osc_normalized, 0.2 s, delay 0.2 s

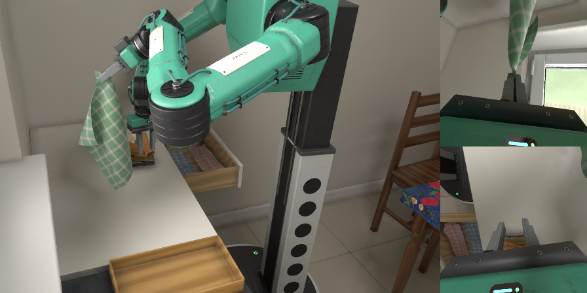R 411 -82 938, 0 0 -100, 94 33 0, 33. L 524 49 1236, 71 -26 -65, 33 94 -1, 2. Base. Camera 524 1142 1633, -25 -84 -49, -97 25 7

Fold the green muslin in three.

[0.000, 0.000, 0.000, 0.000, 0.000, 0.000, 0.40, 0.000, 0.000, 0.000, 0.000, 0.000, 0.000, 1.00, 0.000, 0.000, 0.000]
